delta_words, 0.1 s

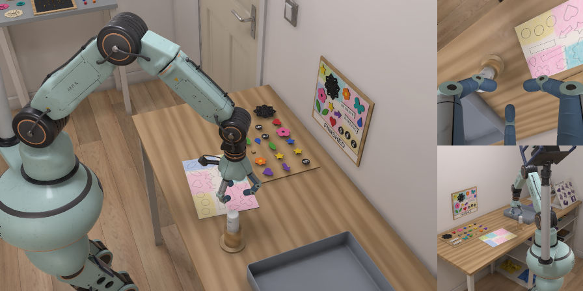R 39 1014 974, 1 100 1, 63 -1 77, 48, tips 0 -32 133, 28 16 133, -28 16 132. Base. Camera 1968, -1 65 76, 100 1 0

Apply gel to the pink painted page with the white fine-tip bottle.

R left 7 up 11 near 39 ccw 2 open 1t500500500i500500500m500500500 B500500500
